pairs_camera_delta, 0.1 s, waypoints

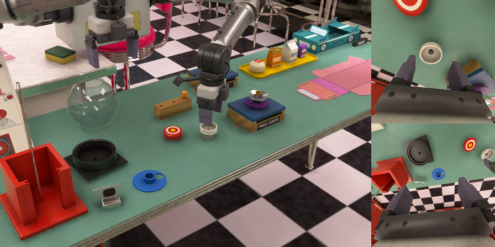R -176 -164 1082, -2 85 52, 81 -29 51, 94. L 74 -30 1303, 0 85 52, 42 -47 78, 67. Camera 731, 2 -85 -52

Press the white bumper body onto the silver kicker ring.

R: position x=+0 y=+0 z=+1 | L: position x=-4 y=+6 z=+0 rotation rx=+0.1 ry=-0.6 rz=+0.3 grip=+1
